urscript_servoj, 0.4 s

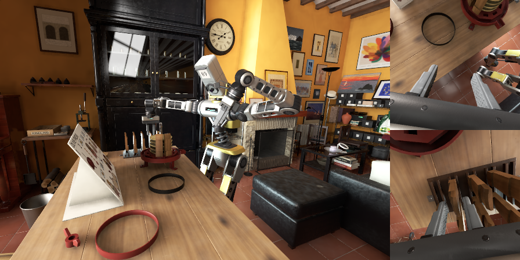R joints 99 57 -94 106 -85 92 -23, 433 -261 149, 0 0 -100, 94 -33 0, 29. L joints 144 76 -120 99 -56 89 -39, 404 332 306, 20 -43 -88, -91 -42 0, 62. Torso joints 414. Base. Camera 998 864 425, -64 -74 -20, -76 65 2
servoj([1.7248, 1.0001, -1.6329, 1.8432, -1.4764, 1.6138, -0.3951]) # right
rq_move(188) # right
servoj([2.5209, 1.3306, -2.0974, 1.7363, -0.9712, 1.5586, -0.6768]) # left
rq_move(112) # left
set_torso([0.414])
set_base([0.000, 0.000, 0.0000])

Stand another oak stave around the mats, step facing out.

servoj([1.7086, 1.0016, -1.6392, 1.8457, -1.4900, 1.5969, -0.3950]) # right
rq_move(255) # right
servoj([2.5202, 1.3298, -2.0975, 1.7357, -0.9710, 1.5581, -0.6769]) # left
